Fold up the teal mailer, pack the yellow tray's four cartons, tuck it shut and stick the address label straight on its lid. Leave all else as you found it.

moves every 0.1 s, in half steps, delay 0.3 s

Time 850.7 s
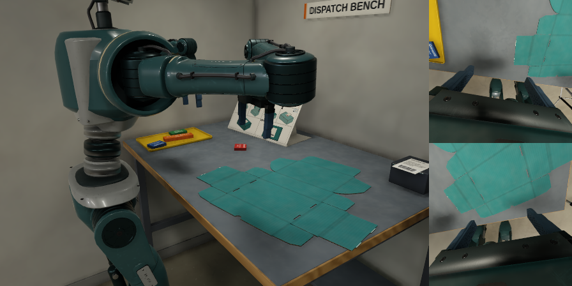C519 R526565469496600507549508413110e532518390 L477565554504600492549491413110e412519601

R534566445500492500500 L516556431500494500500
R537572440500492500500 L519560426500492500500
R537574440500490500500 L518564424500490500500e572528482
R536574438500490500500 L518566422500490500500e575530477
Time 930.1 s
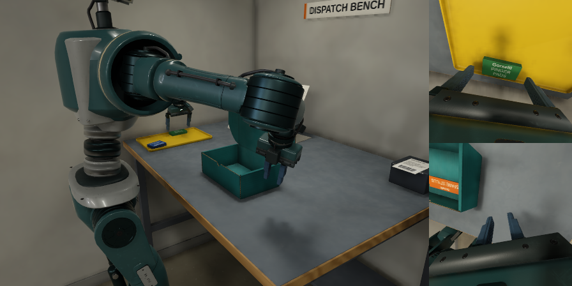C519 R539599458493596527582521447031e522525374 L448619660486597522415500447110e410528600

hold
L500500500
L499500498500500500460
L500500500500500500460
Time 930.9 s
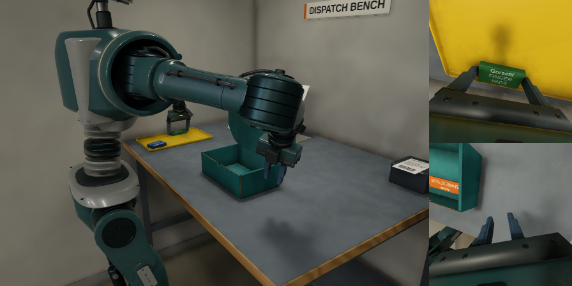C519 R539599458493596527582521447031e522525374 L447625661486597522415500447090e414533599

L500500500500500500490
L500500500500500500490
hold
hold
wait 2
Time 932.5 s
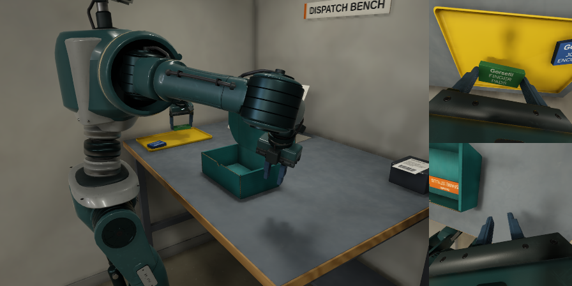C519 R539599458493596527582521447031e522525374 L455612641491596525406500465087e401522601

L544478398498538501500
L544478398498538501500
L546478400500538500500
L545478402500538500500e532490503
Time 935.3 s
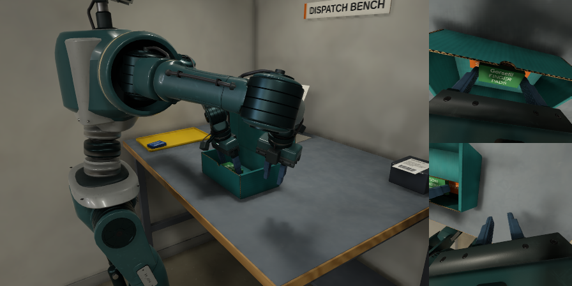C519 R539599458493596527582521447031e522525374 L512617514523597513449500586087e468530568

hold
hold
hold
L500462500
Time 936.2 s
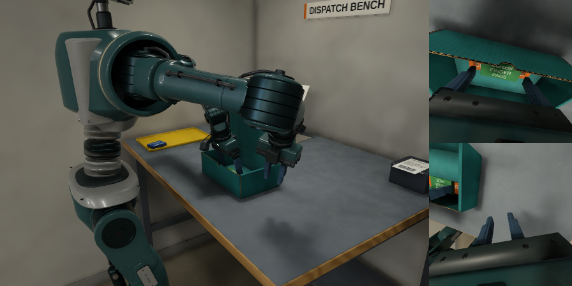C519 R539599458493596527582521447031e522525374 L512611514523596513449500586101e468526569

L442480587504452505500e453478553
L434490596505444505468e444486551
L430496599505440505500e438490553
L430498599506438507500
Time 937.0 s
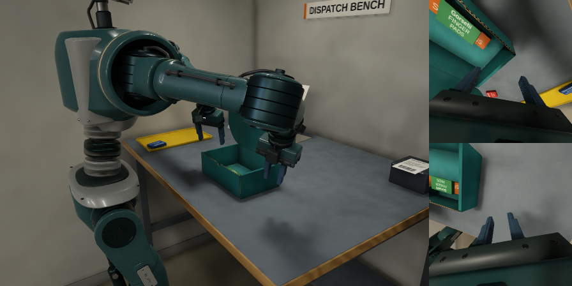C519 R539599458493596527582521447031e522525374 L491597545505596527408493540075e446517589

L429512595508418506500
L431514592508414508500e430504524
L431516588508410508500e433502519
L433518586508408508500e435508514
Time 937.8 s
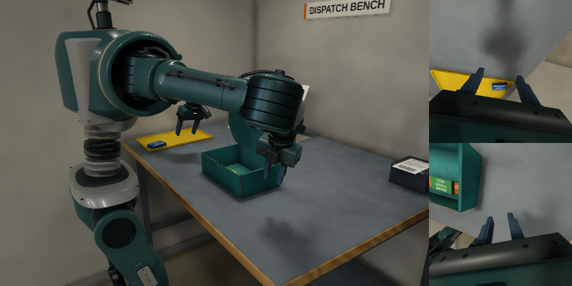C519 R539599458493596527582521447031e522525374 L462602583464592518431487428070e417520600

L437520570510408507500
L437518570510408507500
L437516570508410506500e456502498
L439514569508412506500
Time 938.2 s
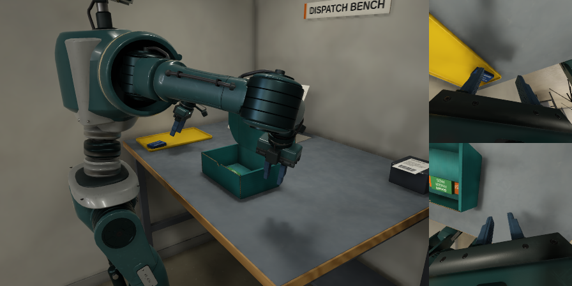C519 R539599458493596527582521447031e522525374 L451606597456590498483489402070e408522601

L443510562508422506500
L452508549507438504500
L471504529505464503500
L491502511502486501500
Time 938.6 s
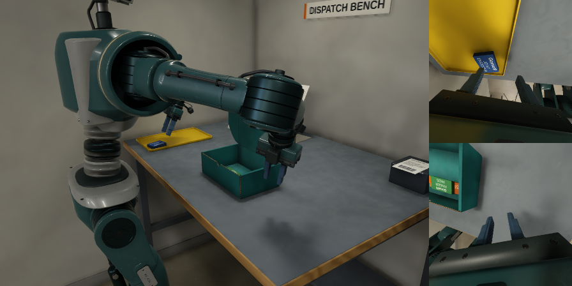C519 R539599458493596527582521447031e522525374 L436610613462588473554497416069e397524600

L501500502
hold
L500502500
L499520498
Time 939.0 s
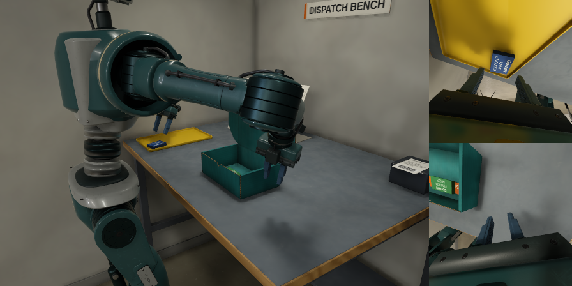C519 R539599458493596527582521447031e522525374 L431611618467588466572500431069e395525600

L497540497
L493552491
L491552490499502498500
L488544489
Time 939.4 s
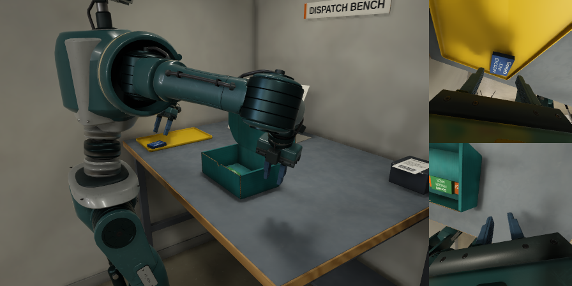C519 R539599458493596527582521447031e522525374 L431615618467588467572500430069e396526600

L489532491500500500500
L494516493
hold
hold
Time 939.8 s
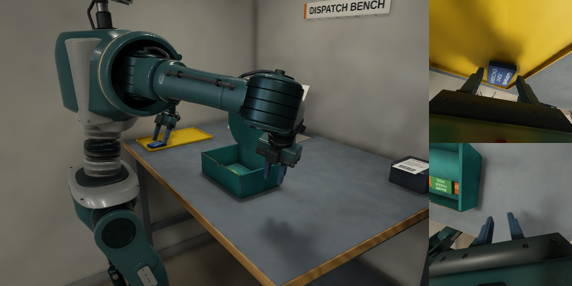C519 R539599458493596527582521447031e522525374 L429623616467588466571500430069e397529600

L500500500500500500460
L500500500500500500460
L500500500500500500460
L500500500500500500460
L500500500500500500490
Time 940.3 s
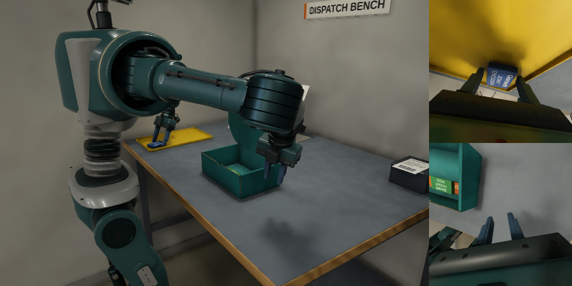C519 R539599458493596527582521447031e522525374 L428625615467588466571500430068e397530600

L500500500500500500490
L500500500500500500490
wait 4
L500470500500504500500
L501442498500512500500e480470502
L505446496500536500500
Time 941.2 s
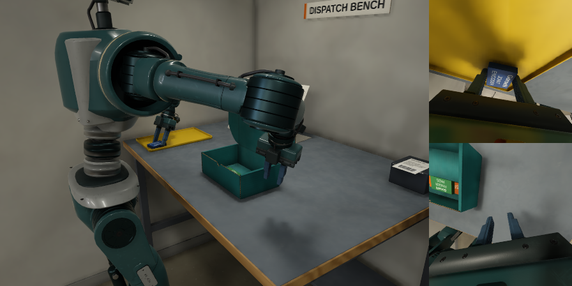C519 R539599458493596527582521447031e522525374 L428625615467588467571500430054e397530600

L507470496500562500500
L514486492500582500500
L521490488500590500500
L531488479500592500500
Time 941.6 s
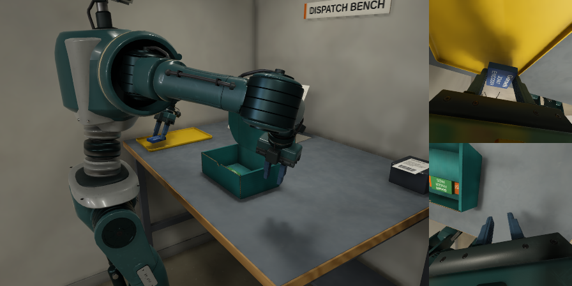C519 R539599458493596527582521447031e522525374 L429616615464589471563500422054e394525600

L537484471500592500500e518488503
L547480462500592500500
L556478455500592500500
L563476445500590500500
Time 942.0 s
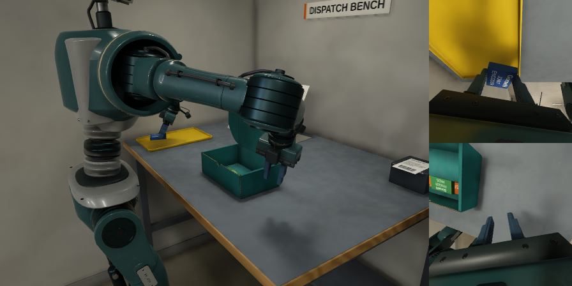C519 R539599458493596527582521447031e522525374 L434613612454589501498500400054e397523600

L571474436500588500500
L577474428500586500500e554490501
L580476423500580500500e565486500
L580478421500572500500e574488496
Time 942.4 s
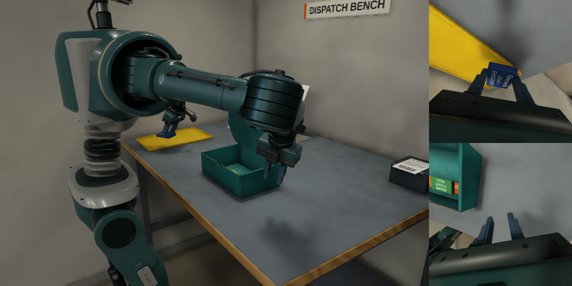C519 R539599458493596527582521447031e522525374 L444609603462588527443500418054e401522601

L579480419500566500500
L581482419500562500500
L580484417500560500500
L580486417498556501500
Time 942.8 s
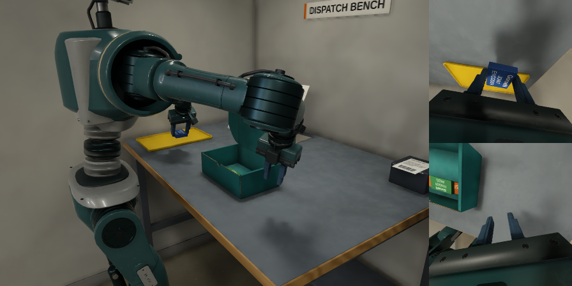C519 R539599458493596527582521447031e522525374 L462603585486588545405500469054e418520600

L580488415498554501500e585492470
L580490415500550500500e587494463
L580490415499548498500e583494456
L579492413499546498500
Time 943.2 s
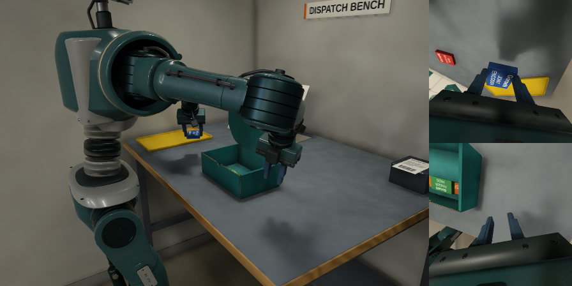C519 R539599458493596527582521447031e522525374 L477600570503588547400500506054e431519597

L577494412499546498500
L577496412500544500500
L577496414500542500500
L579498413500540500500
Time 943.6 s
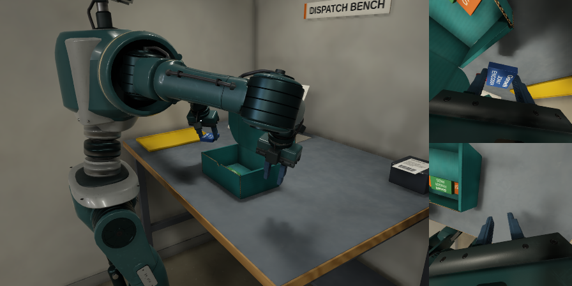C519 R539599458493596527582521447031e522525374 L496598550521588542410500544054e452518585

L577498412498538499500
L577500412498536499500e552498440
L576502414499536498500e546502435
L566516425499532498500
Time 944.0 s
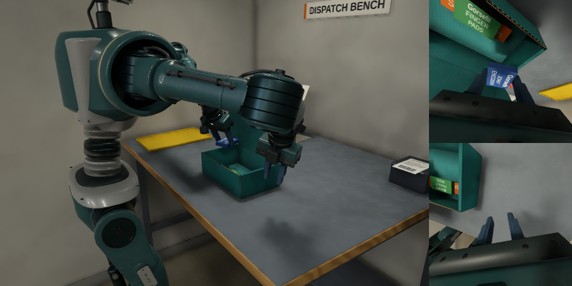C519 R539599458493596527582521447031e522525374 L510598534531588536425499566054e462519576

L553534439499526498500
L532566466500514500500
L515590485500506500500
L501594498
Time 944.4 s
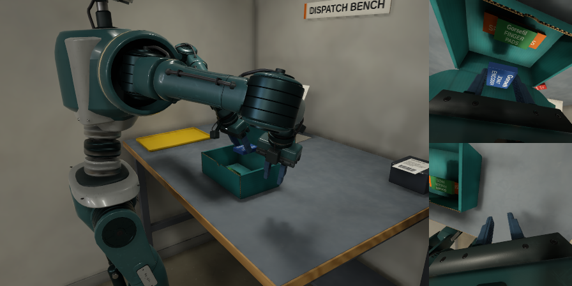C519 R539599458493596527582521447031e522525374 L526600514539588525446500584054e473522561

L499582502
L499560502
L499542502500500500514
L498522501500500500512
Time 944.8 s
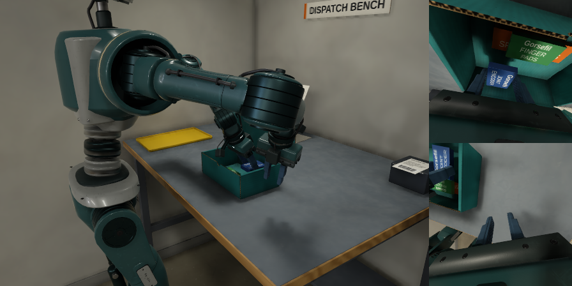C519 R539599458493596527582521447031e522525374 L529617511540588523450500587054e474534556

hold
hold
hold
hold
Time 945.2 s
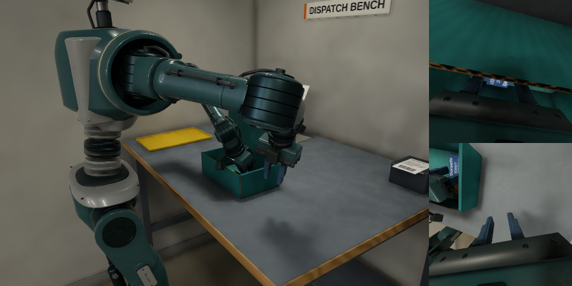C519 R539599458493596527582521447031e522525374 L529624511541588523450500587066e474537555

L500464500
L500428500e505446517
L502400501
L497396505
L485410519498494499500
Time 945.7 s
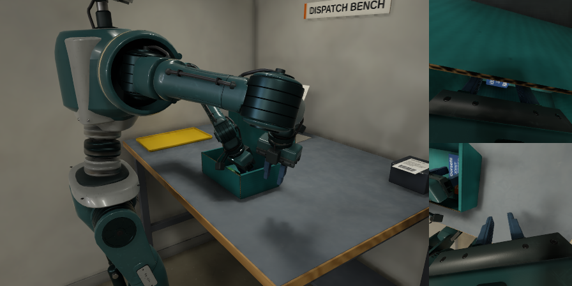C519 R539599458493596527582521447031e522525374 L529620511541588523450500587066e474532556

L469432538496488499500
L451460562492482500500
L437480578489476499519
L429492589489472497500
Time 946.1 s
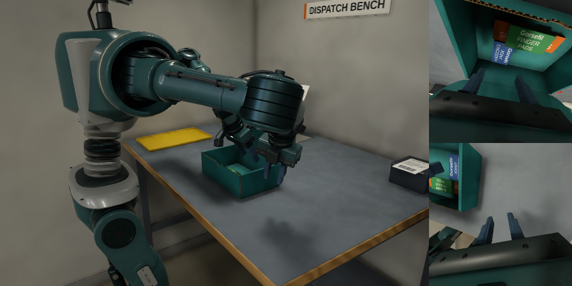C519 R539599458493596527582521447031e522525374 L528602512541588523449501586066e473522561

L429494589489470497500
L432494590487468499500e418490571
L434496591487466499500
L439496594485462498500
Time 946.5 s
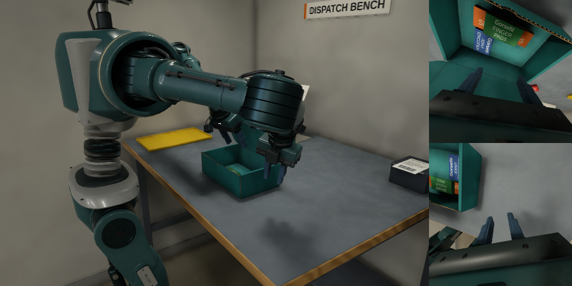C519 R539599458493596527582521447031e522525374 L514596530538589523434508575084e458518581

L442498597483460499500
L447498600482456497500
L452500601481450497500
L462504602476442496500
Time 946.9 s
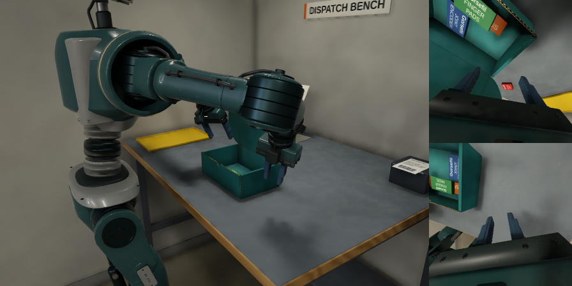C519 R539599458493596527582521447031e522525374 L501595549534591523418516555085e437517594

L474508605474436495500e418504517
L490514603472428496500e443502510
L508518595467420495500e474506503
L530524583465416495500
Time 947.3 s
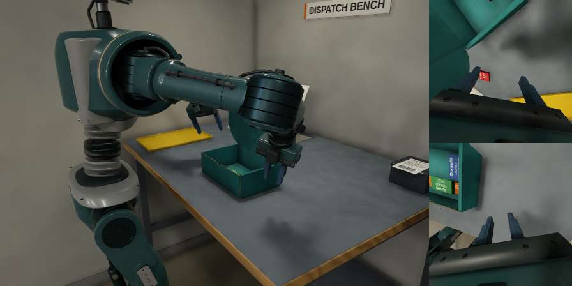C519 R539599458493596527582521447031e522525374 L492595570528594520405525517085e416519600

L549526569467416493500
L567530554467418493500
L582534539467418493500
L593536528467418493500
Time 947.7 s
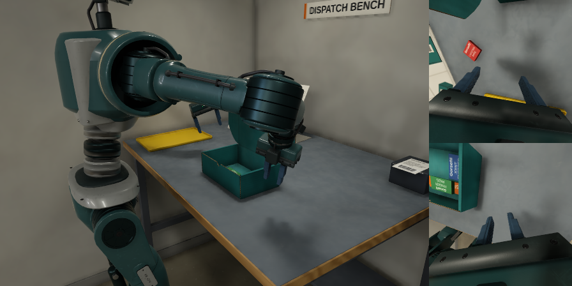C519 R539599458493596527582521447031e522525374 L495599589522597511414525456085e415521600

L598536516469422494500
L590532508474434495500e582530466
L573526502480448495500
L544514500489470497500
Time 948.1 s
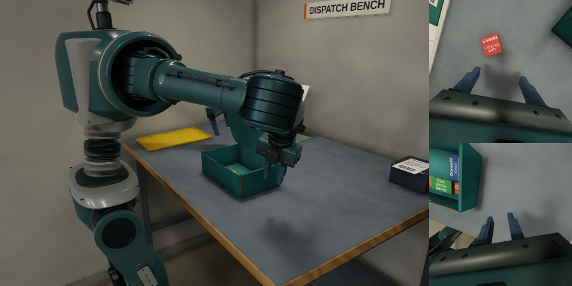C519 R539599458493596527582521447031e522525374 L512606597523597501455511411085e431529596

L516506498
hold
L500500500
hold
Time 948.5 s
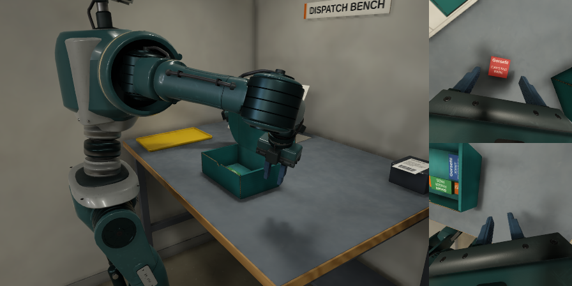C519 R539599458493596527582521447031e522525374 L525611597525597495486499401085e440532591

L501504502
L501522502502500499500
L503542503
L505556503
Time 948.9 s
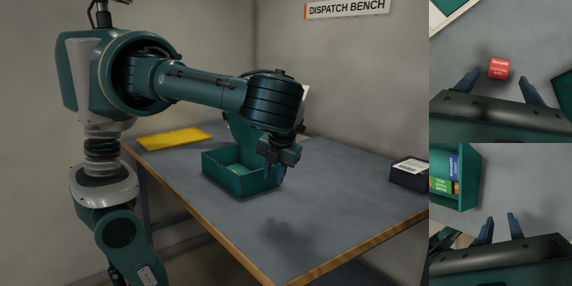C519 R539599458493596527582521447031e522525374 L525611597526597496485500401085e440532591

L507556502
L508548500500498500500
L508534500
L506518500
